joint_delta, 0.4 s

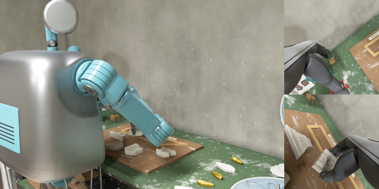R joints 46 17 -60 108 18 -84 45, 461 -9 76, 1 0 -100, 94 35 1, 49, tips 16 13 125, 21 77 126, 4 77 125. L joints 59 62 -42 126 56 -89 51, 463 283 239, 0 0 -100, -100 0 0, 96, tips 15 12 123, 21 -106 124, 4 -106 125. Torso joints 358. Base. Camera -590 -993 574, 73 65 -22, 66 -75 -4

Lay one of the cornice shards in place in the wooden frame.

R607284444176429501672485t501517498i500490499m500494499 L499501500500500502500500 B500500500
